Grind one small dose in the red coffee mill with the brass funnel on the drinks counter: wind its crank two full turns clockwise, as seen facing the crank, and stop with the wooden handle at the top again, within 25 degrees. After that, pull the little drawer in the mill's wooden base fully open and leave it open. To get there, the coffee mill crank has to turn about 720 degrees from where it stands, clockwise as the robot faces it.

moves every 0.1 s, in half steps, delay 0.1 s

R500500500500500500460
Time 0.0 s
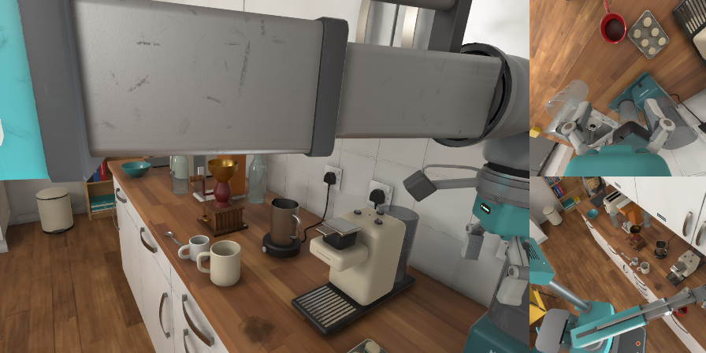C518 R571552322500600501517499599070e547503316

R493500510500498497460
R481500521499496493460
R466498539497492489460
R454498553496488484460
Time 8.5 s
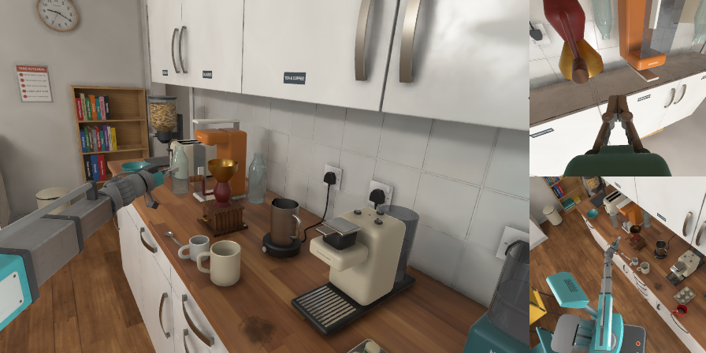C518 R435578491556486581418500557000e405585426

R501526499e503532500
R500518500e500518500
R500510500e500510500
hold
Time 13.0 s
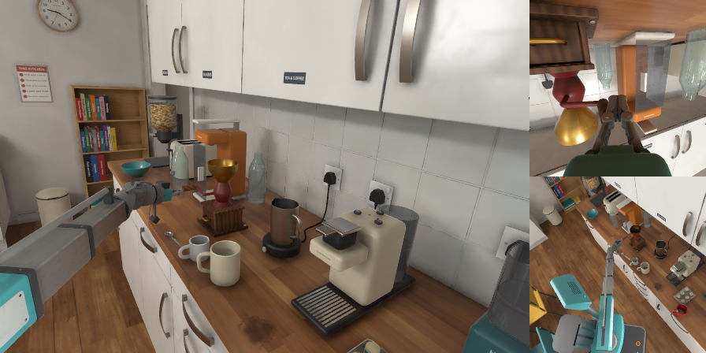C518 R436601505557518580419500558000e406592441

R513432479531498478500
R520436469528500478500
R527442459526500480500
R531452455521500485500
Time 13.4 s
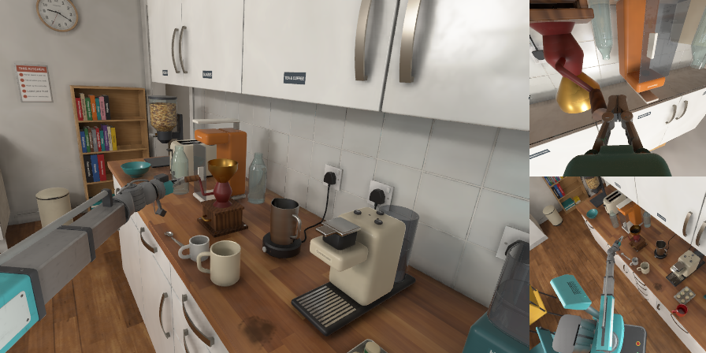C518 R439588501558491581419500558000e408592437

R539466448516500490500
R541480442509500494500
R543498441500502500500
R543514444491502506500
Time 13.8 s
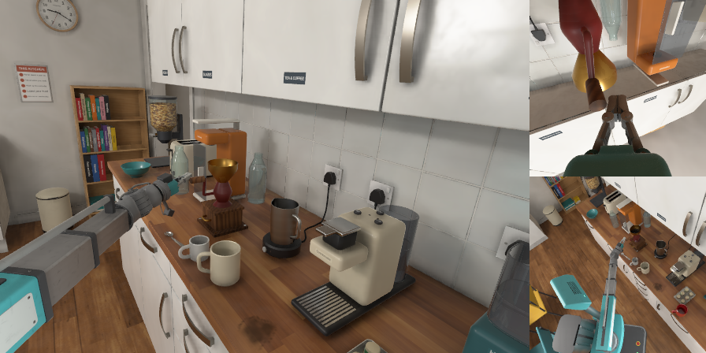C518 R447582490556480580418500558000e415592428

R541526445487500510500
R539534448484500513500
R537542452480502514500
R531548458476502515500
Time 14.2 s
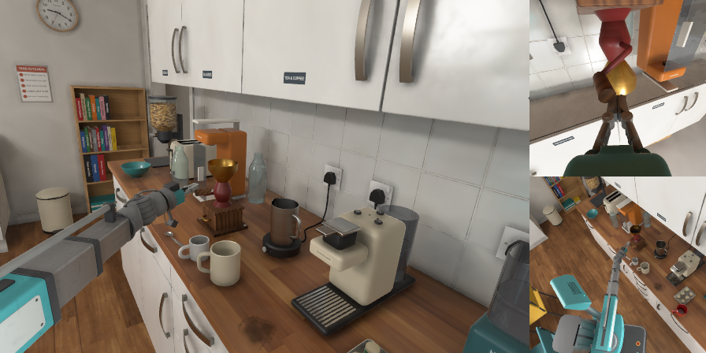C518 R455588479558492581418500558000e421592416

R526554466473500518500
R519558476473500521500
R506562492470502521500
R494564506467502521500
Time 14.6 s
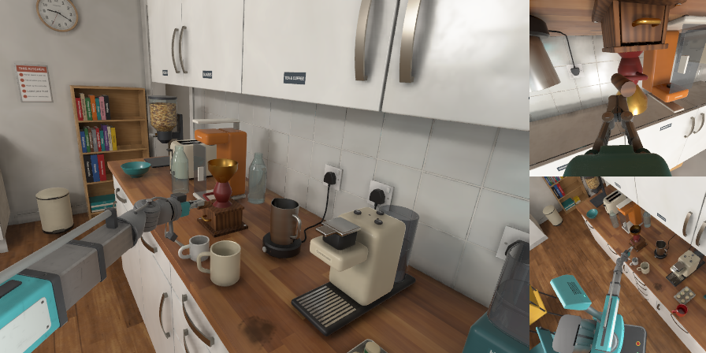C518 R459600473557515580419500558000e425592409

R484564521467500524500
R477562528469498522500
R470554538472498520500
R466546545476500518500
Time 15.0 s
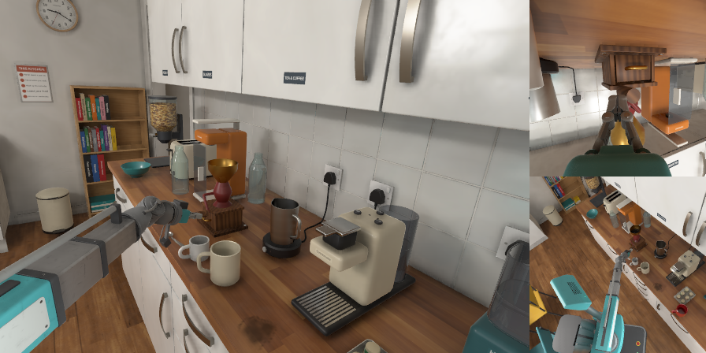C518 R456613477553542574419500558000e425592415

R463534551480500514500
R461524555487500510500
R461510558
R460498559501500499500
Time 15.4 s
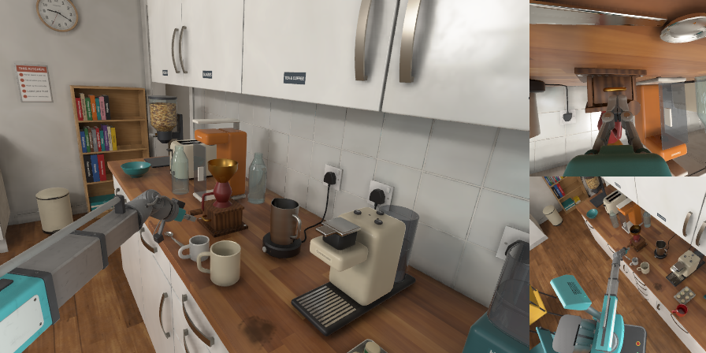C518 R448619487549555568419500558000e421592428

R461484558509500494500
R463474556516500490500
R469462551520500486500
R470452546526500483500
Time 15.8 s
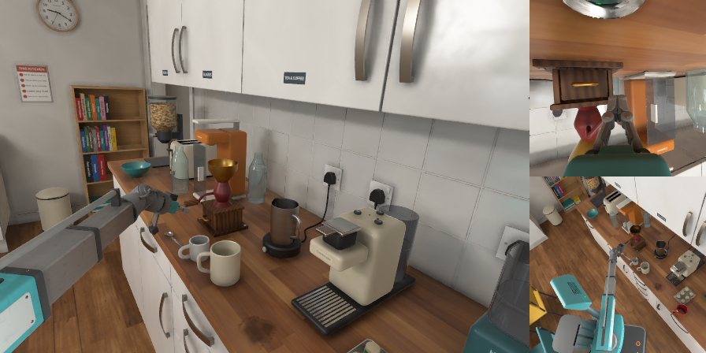C518 R440615499551548571419500558000e413592438

R477444537528500480500
R484436527531498478500
R493432513534498478500
R500430500534498478500
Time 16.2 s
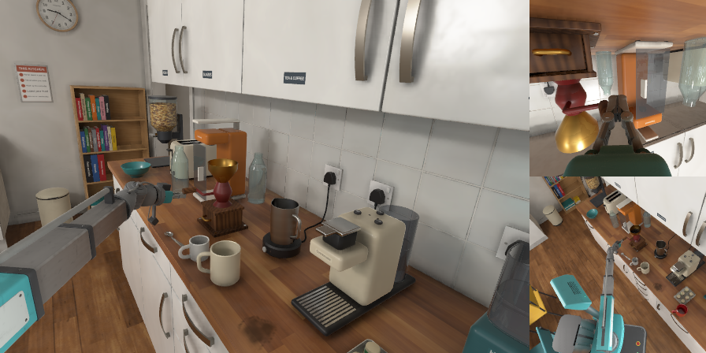C518 R436604505557524579419500558000e407592442

R507430487533500476500
R514434477531500478500
R523438466528500480500
R527446459524500482500
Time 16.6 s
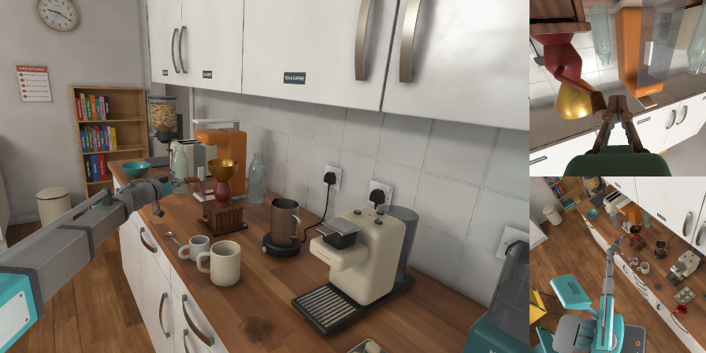C518 R438590503558496581419500558000e407592438

R529458461520500486500
R524472465514500492500
R519484476
R511492486503502497500
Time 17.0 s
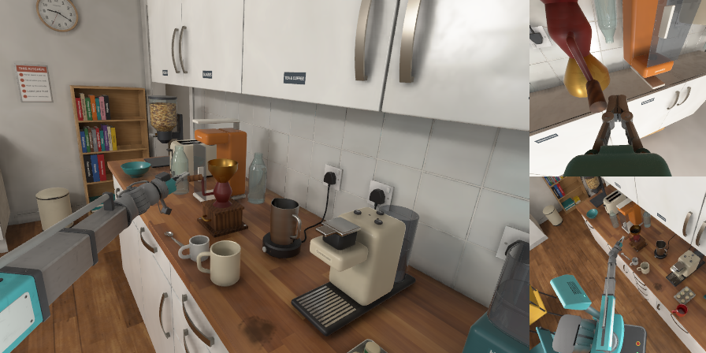C518 R443583495557481580418499558000e412592432

R507496493
hold
hold
hold
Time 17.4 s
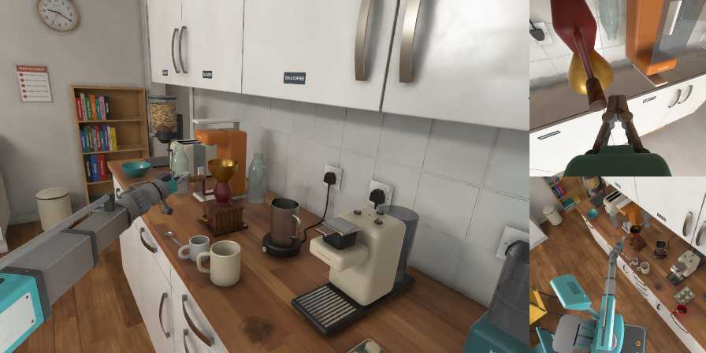C518 R444582494557480580419500558000e413592430

R496512504493498504500
R490528507486498511500
R489544506479502515500
R491556503472504520500
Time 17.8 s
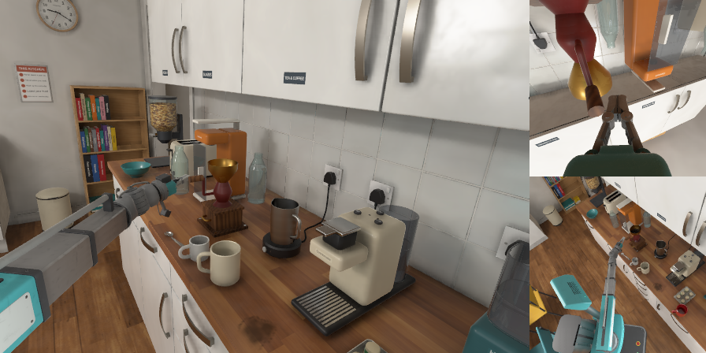C518 R443586495558488581418500558000e412592430

R503560497470508521500
R511560492472512522540
R514558489473516524540
R514558489473516524540
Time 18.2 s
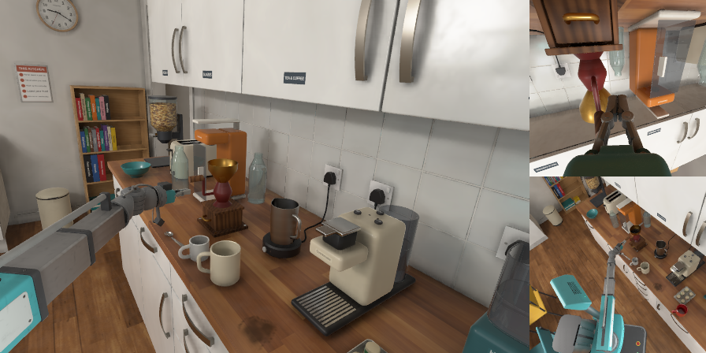C518 R444599494563514576423500564002e410592431

R514556489473516524540
R514554489476518524540
R513554490476518524540
R514554494477516525540
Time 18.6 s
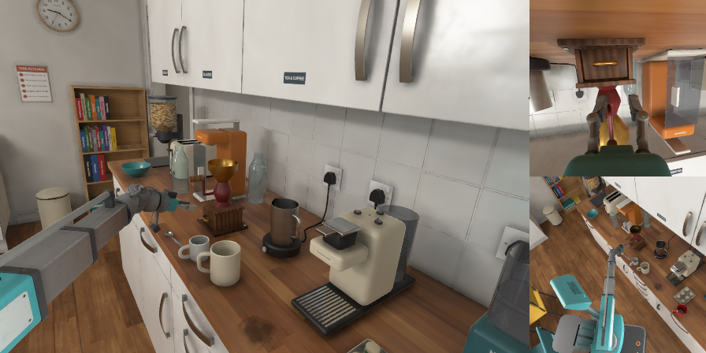C518 R447611491567539563432500573035e411592435

R518550499479516527500
R523548503479516527500
R521538507483512523500
R518526510487508515500
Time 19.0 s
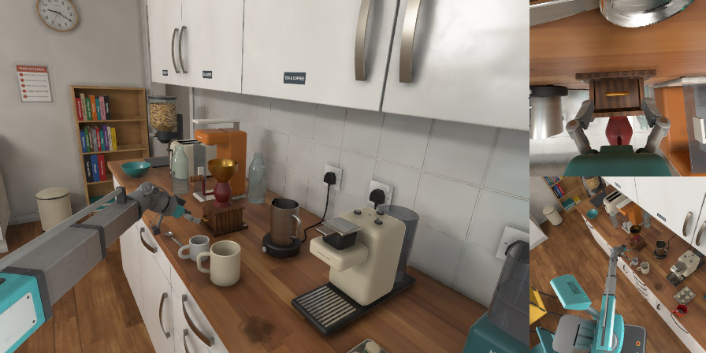C518 R451622492564560548441500580068e415592442

R513516507493504510500
R508508503497502506500
hold
R500500500
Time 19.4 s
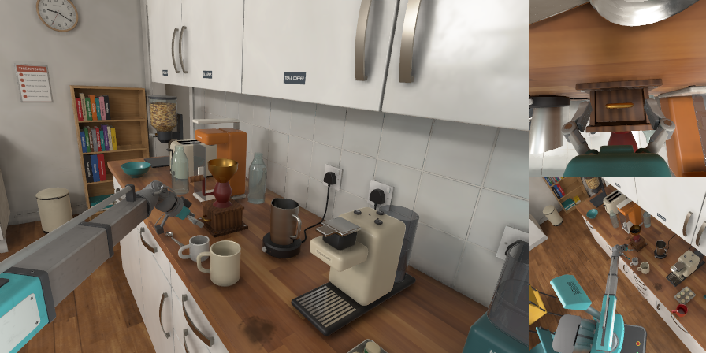C518 R453625493561567543443499582070e419592447

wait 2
R510500507
R518500516497500500500
R523502517
R520500514
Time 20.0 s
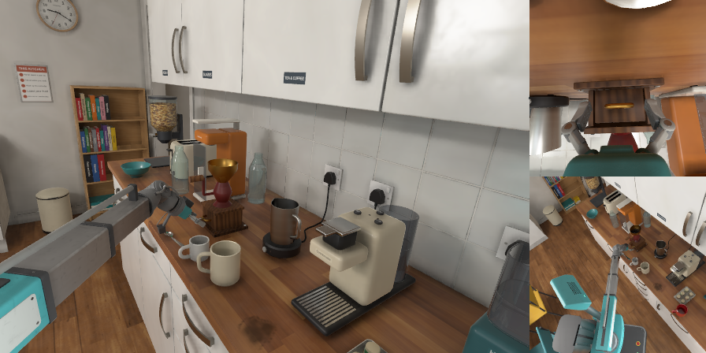C518 R455625494561567542443500582070e421592449

R514498509
R507498504
hold
R500500500500500500465
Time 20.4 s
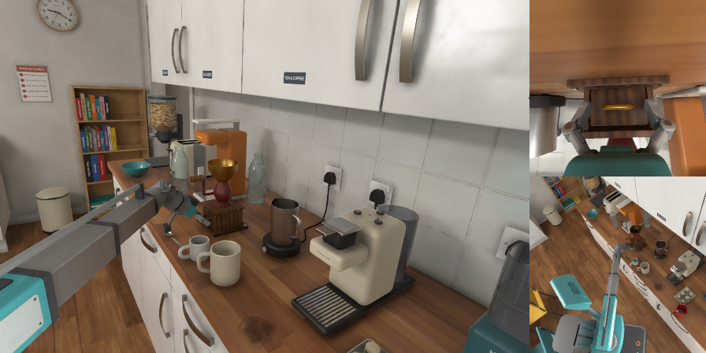C518 R458625497561567542443500582070e424592451

hold
hold
hold
hold
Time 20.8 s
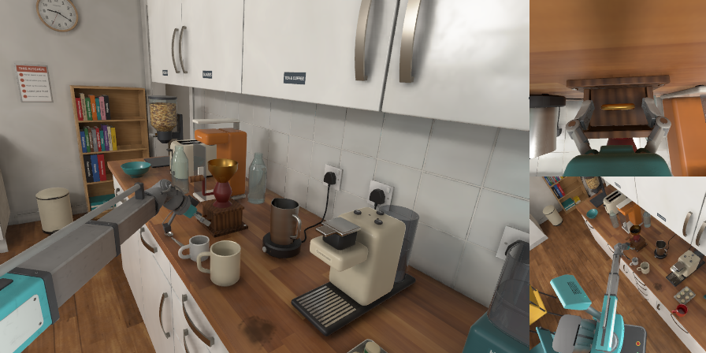C518 R458625497561567542443501582061e424592451

hold
hold
hold
hold
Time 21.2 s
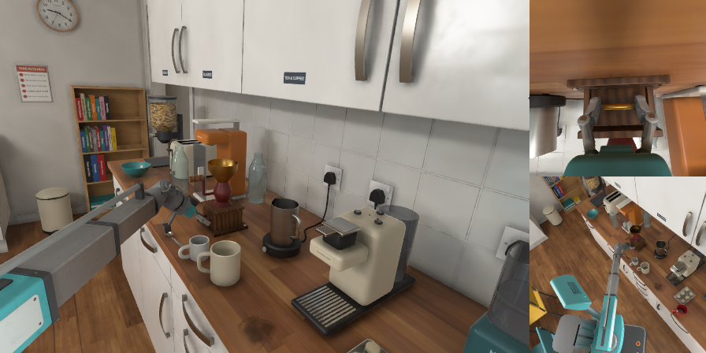C518 R458625497561567542443501582047e424592451

R493500496
R485500490
R469500480
R459500473
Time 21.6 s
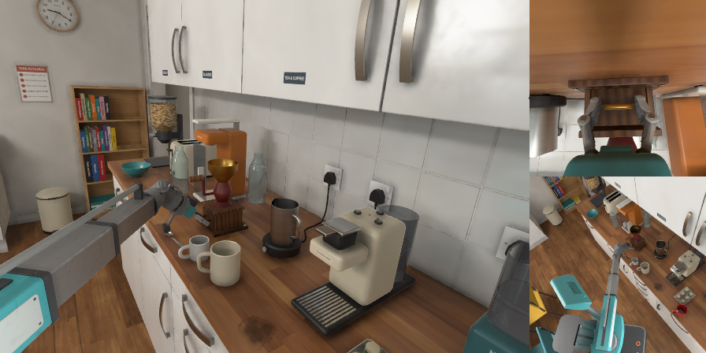C518 R457625496561567542443501582046e423592450

R454500467
R452500466
R458500471
R465500476
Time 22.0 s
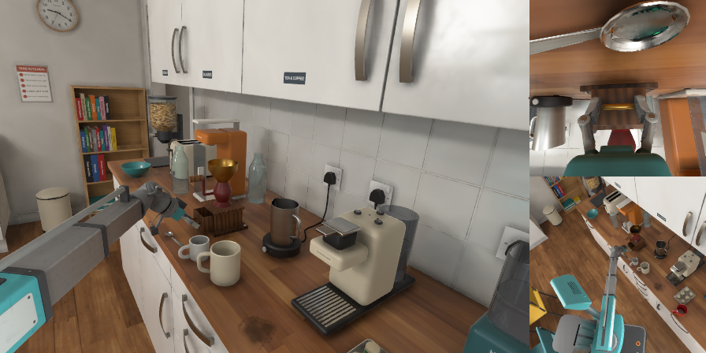C518 R448625490561567542443501582046e415592444

R475500483
R485500490
R492500494
hold
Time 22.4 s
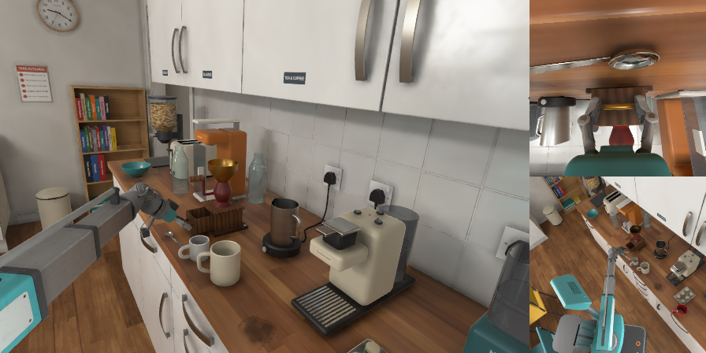C518 R444625487561567542443501582046e411592441

hold
hold
R493500496500500500523
hold
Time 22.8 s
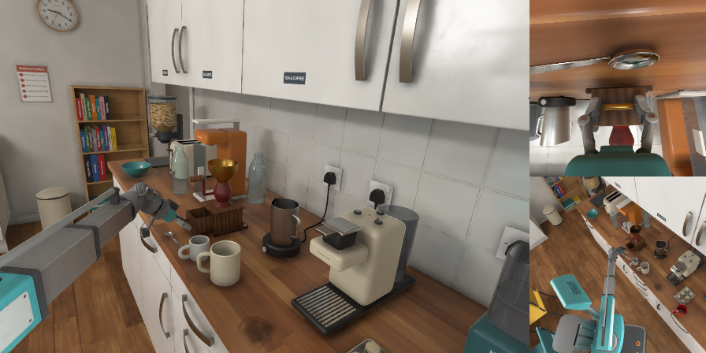C518 R444625487561567542443501582046e411592441

hold
hold
hold
hold
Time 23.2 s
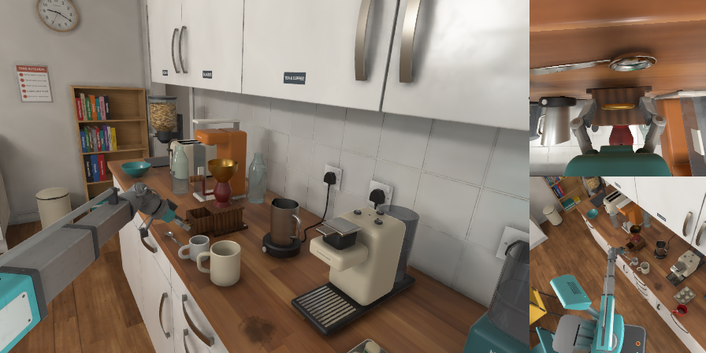C518 R443625486561567542443501582062e410592440

hold
hold
R489490491504494496500
R466474477513486487500
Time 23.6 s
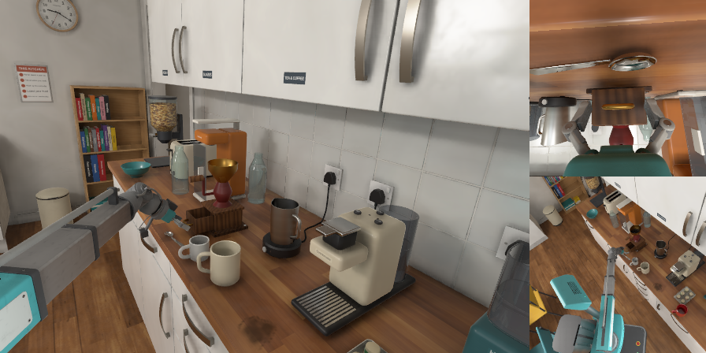C518 R443625486561567542443501582069e410592440

R455464469517478480500
R463464474517474480500
R476466484517472483500
R482466490516472485500
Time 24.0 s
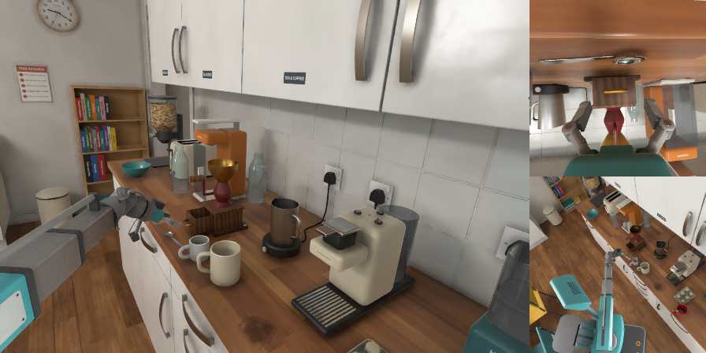C518 R435619481561554557432500573069e404592428

R483470491514474486500
R489478494511480492500
R494486497507488496500
hold
